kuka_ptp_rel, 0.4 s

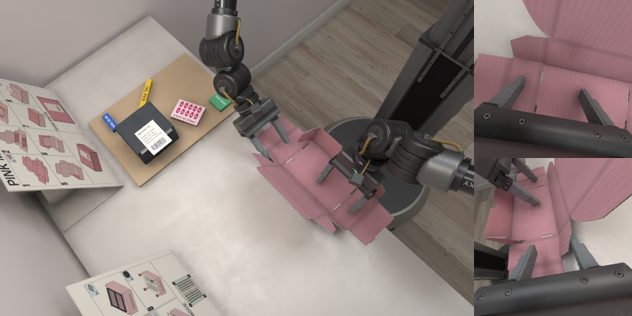R joints 43 39 -86 77 -31 18 27, 451 -156 34, 2 77 -64, 100 -2 0, 60. L joints 37 15 -90 92 -30 -75 118, 424 39 17, 49 -2 -87, -3 -100 0, 96. Torso joints 930. Base. Camera 742 107 864, -22 -34 -91, -74 67 -7

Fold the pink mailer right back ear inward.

R: PTP_REL {A1 -2.25, A2 0.35, A3 -1.24, A4 7.18, A5 3.40, A6 -6.62, A7 2.15}
R: GRIP(59.7)
L: PTP_REL {A1 0.00, A2 0.13, A3 0.15, A4 0.05, A5 -0.08, A6 0.13, A7 -0.05}
